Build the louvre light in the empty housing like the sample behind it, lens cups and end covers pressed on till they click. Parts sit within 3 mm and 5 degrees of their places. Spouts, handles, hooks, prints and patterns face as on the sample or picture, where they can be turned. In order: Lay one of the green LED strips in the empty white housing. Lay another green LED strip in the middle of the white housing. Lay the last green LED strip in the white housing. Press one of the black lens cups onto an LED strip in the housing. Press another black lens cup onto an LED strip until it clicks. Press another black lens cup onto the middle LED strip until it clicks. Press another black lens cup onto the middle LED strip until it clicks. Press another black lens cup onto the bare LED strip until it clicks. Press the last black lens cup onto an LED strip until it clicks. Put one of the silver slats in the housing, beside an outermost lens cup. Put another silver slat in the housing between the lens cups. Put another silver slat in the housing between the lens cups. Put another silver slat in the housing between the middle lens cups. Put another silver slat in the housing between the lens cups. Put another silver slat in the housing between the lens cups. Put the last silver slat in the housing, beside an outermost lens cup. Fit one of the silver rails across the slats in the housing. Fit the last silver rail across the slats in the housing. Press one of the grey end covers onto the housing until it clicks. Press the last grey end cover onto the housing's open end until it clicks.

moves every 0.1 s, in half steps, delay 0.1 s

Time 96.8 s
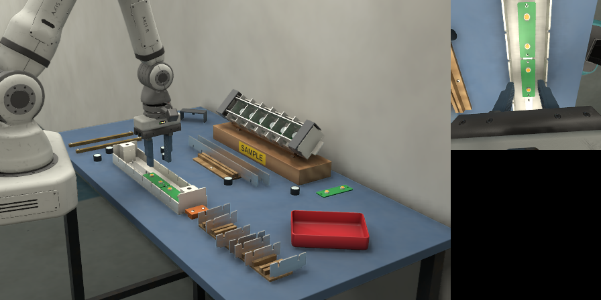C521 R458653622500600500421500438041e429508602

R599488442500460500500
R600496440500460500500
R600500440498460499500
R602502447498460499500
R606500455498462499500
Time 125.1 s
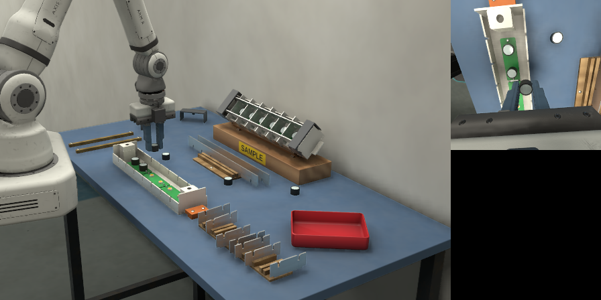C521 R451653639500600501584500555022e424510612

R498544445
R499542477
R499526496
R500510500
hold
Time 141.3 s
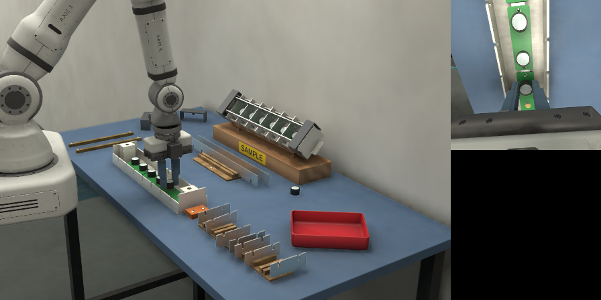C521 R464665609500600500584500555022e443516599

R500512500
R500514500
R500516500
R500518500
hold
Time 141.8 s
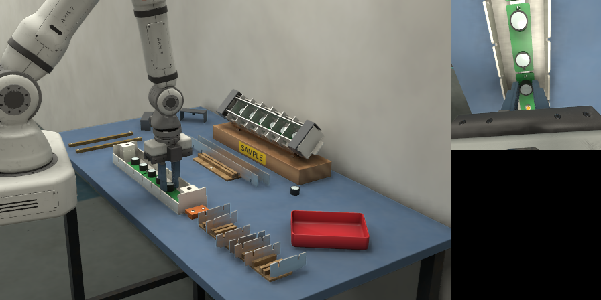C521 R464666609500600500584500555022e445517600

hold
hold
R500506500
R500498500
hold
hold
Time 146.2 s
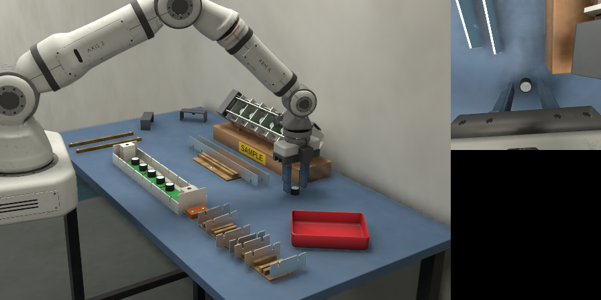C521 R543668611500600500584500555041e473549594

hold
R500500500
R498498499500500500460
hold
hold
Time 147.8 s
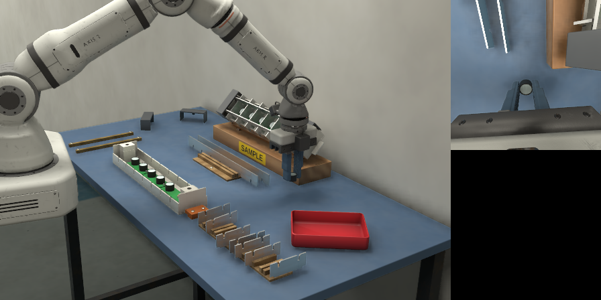C521 R539657610500600500584500555022e468540592

R393482482
R391494482
R389500481
R389500481
R391500482
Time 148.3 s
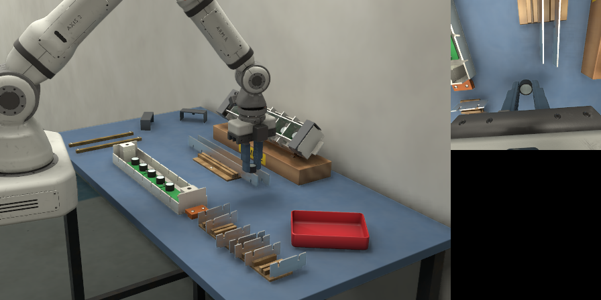C521 R512652605500600500584500555022e454522590

R391500482
R391502482
R391508482
R401522483
R417538485
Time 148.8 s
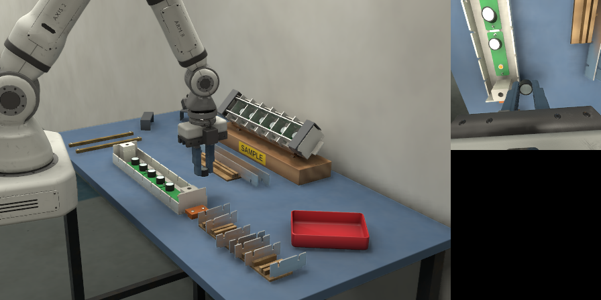C521 R483653600500600500584500555022e441511588

R448544491
R478542496
R496526499
hold
hold
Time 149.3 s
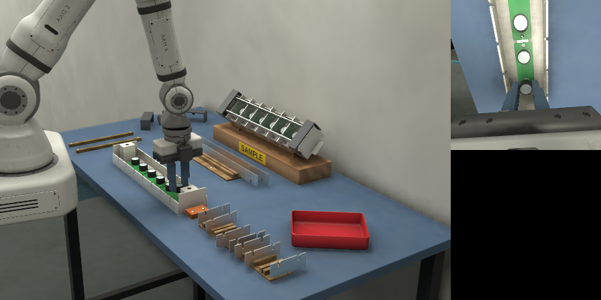C521 R471662598500600500584500555022e444514590

hold
R502508501
R500516500
R499516502
R500514500
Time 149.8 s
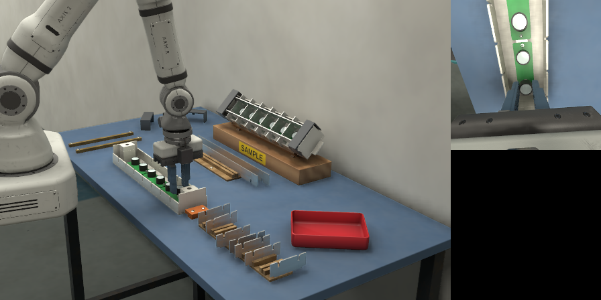C521 R471664598500600500584500555022e446515591

R500512500
R500512500
R500512500
R500516500
hold
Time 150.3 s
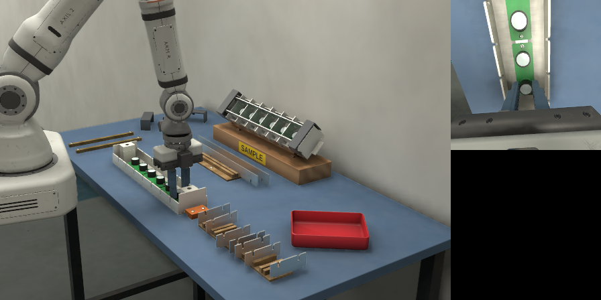C521 R471666598500600500584500555022e448517591

R500516500
hold
hold
R500506500
R500500500
R500498500
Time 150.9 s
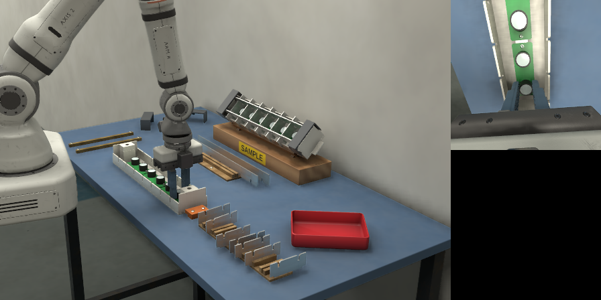C521 R471666598500600500584500555022e448517591

hold
hold
hold
R500500500500500500511
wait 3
R500498500
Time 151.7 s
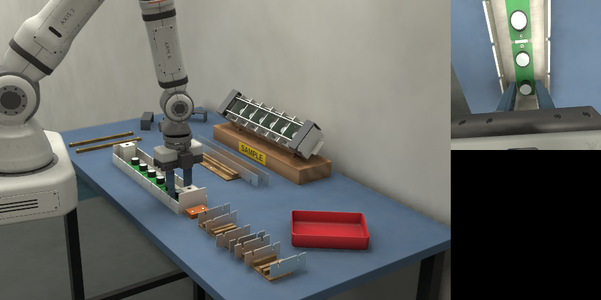C521 R471666598500600500584500555033e448517591

R500482500
R501464496
R510446480
R524440461
R542454437
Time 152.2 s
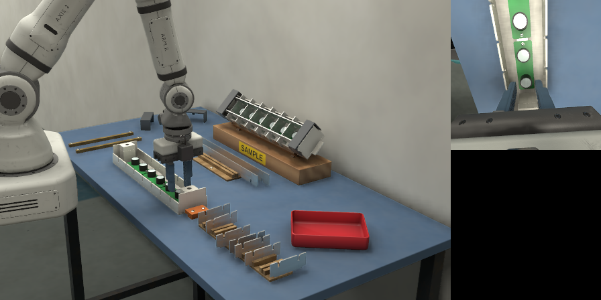C521 R472659597500600500584500555033e443513588

R553472420500500500540
R558488411500500500540
R559494409498500499540
R559496409498500499540
R559496409498500499540
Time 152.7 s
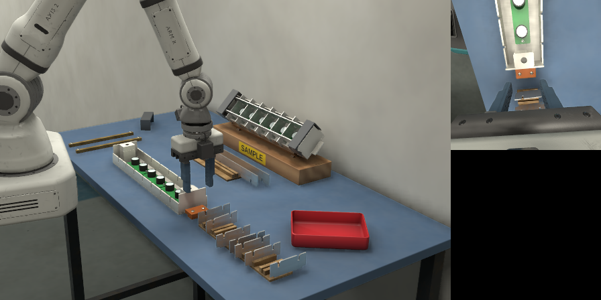C521 R485652577500600500584500555053e442511575

R559496409498500499540
R559496409498500499532
R558496411
R558496411
R558496411
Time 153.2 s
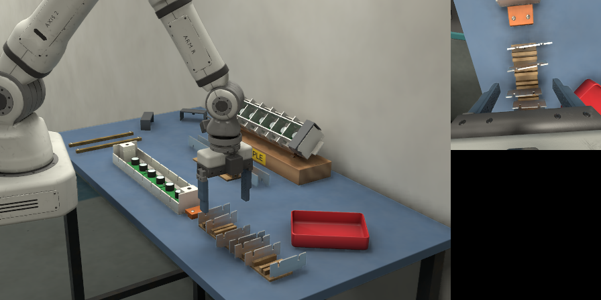C521 R501651553500600500584500555098e448516562

R558498411
R555504414
R550510423
R536518444
R521522467
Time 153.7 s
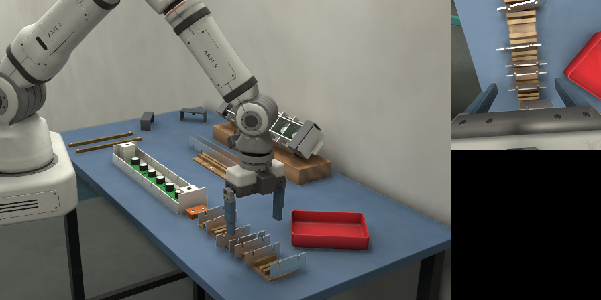C521 R516652530500600500584500555103e455525550

R508516486
R503506497
hold
hold
hold
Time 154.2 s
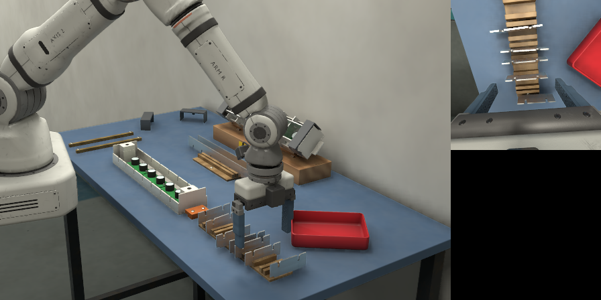C521 R519655526500600500584500555103e458529547

R499512502
R499526504
R499538504
R501538502
R500530500
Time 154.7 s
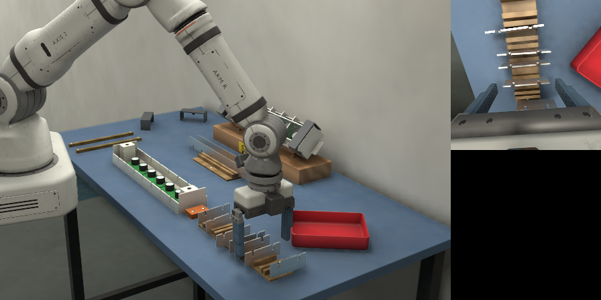C521 R518661526500600500584500555103e460531547

R500520500
hold
hold
hold
R500500500500500500460
R500500500500500500460
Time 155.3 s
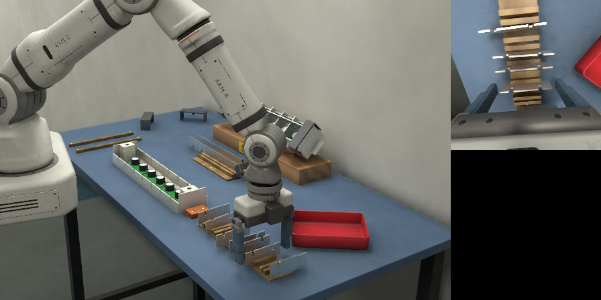C521 R519665526500600500584500555103e462534546

R500500500500500500460
R500500500500500500460
R500500500500500500460
R500500500500500500490
R500500500500500500490
R500500500500500500490
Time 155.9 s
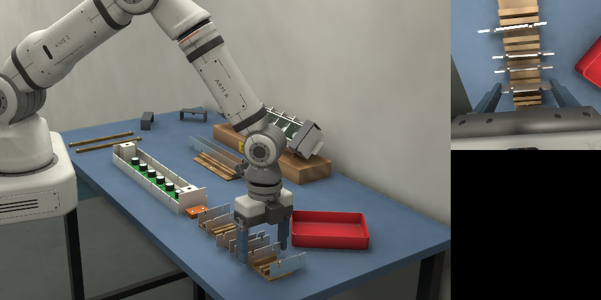C521 R519665526500600500584500555086e462534546

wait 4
R498486499
R498468499
R498444501
R495430509
R479428535
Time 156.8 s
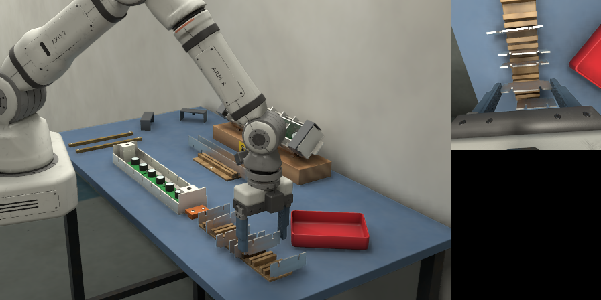C521 R518657527500600499584500555086e459530547

R458438563
R444460583
R439482590502500501500
R438496594
R438500596
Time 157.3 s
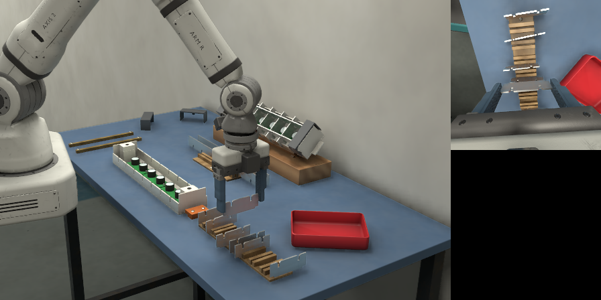C521 R506645545500600500584500555086e448516557

R438500596
R438500596
R438500596
R438500596
R436502594
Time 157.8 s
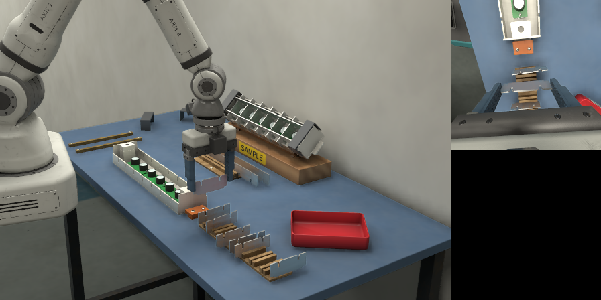C521 R489645571500600499584500555086e439509570

R439508592
R445526586
R453544572
R473550542
R491544516
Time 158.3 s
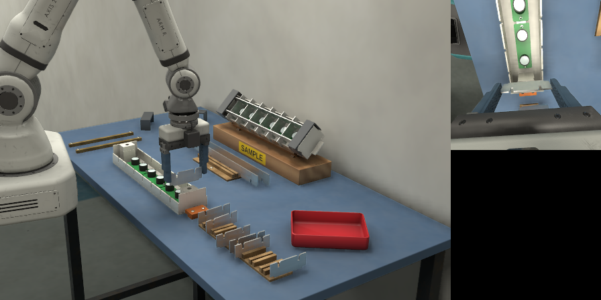C521 R475652592500600499584500555086e436508583

R499526502
R500510500
hold
hold
R501506498
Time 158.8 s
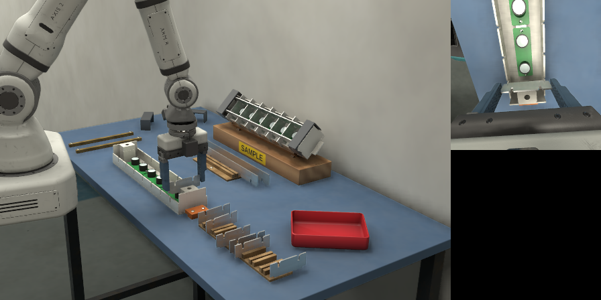C521 R474657593500600500584500555086e441511585

R500514500
R500518500
R500516500
R500514500
R500514500
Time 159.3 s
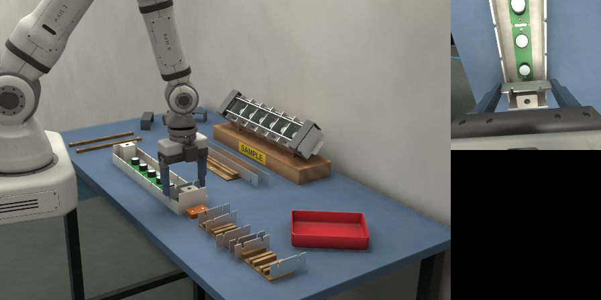C521 R474660593500600500584500555086e444513586

R500514500
R500512500
hold
R500502500
hold
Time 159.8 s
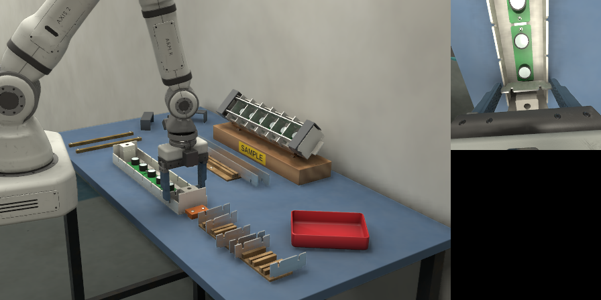C521 R474663593500600500584500555086e447515587

hold
R500502500501500498510
hold
hold
R500502500500500500500
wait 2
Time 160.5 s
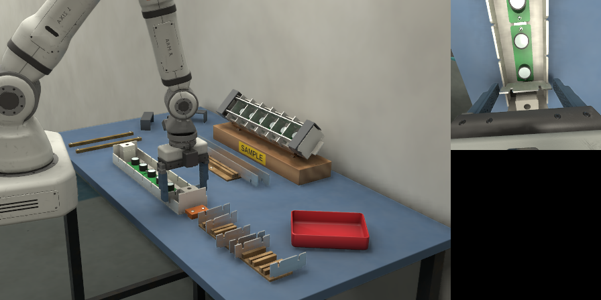C521 R474663593501600500584500555096e447515587

R500490500
R500472500
R509456484
R525450458
R544458430
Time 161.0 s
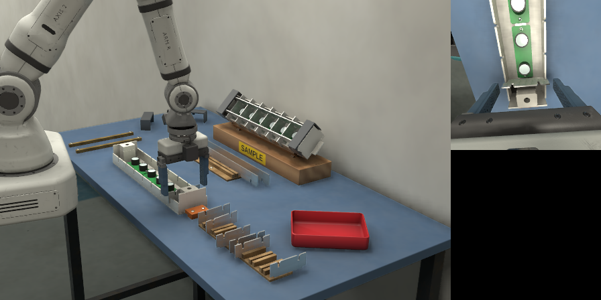C521 R475658592501600500584500555096e443512585

R558474413
R562488406500500500507
R562494404
R562496404
R562496406
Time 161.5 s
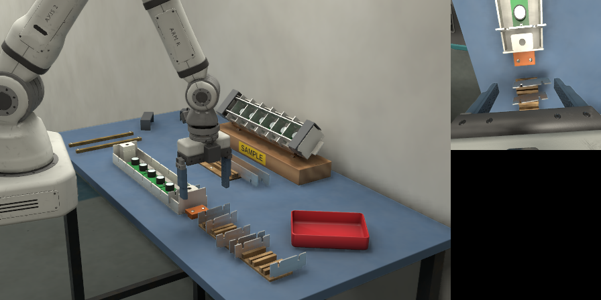C521 R489652570500600501584499555103e443512571

R562496404
R562496404
R561500408
R558506411
R547514427
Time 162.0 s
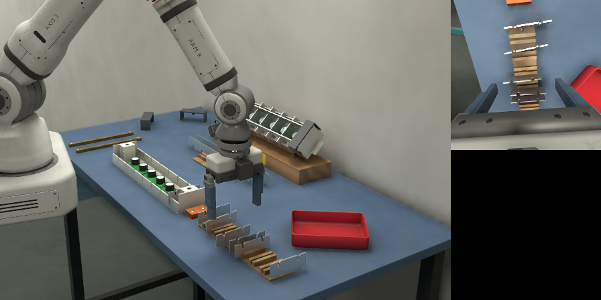C521 R506651545500600501584499555103e450518557

R531522451
R516520476
R507510492
R502502499
hold
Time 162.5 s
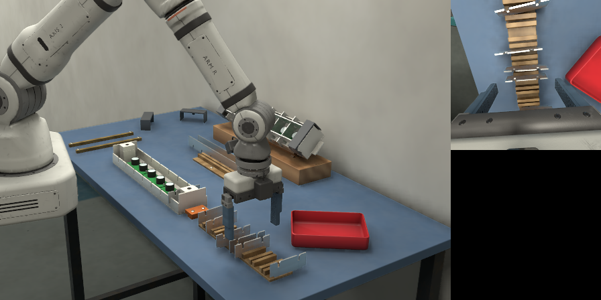C521 R514655533500600500584500555103e456525551

hold
R499512502499500502500
R499526504
R501536502
R499538502
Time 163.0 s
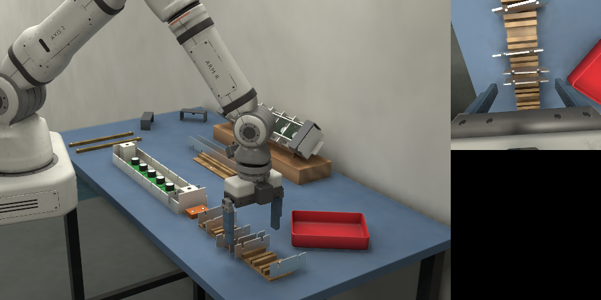C521 R514659534500600500584500555103e457527551

R500530500
R500520500
R500510500
hold
hold
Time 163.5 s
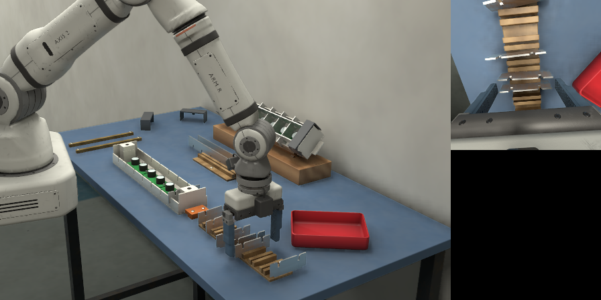C521 R514665534500600500584500555103e461531550

R500498500500500500460
R500498500500500500460
R500500500500500500460
R500500500500500500460
R500500500500500500460
R500500500500500500490
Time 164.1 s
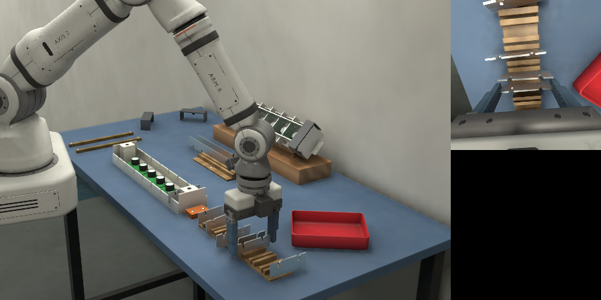C521 R514665534500600500584500555086e461531550

R500500500500500500490
R500500500500500500490
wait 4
R500486500
R498470499
R496448505
R490436514
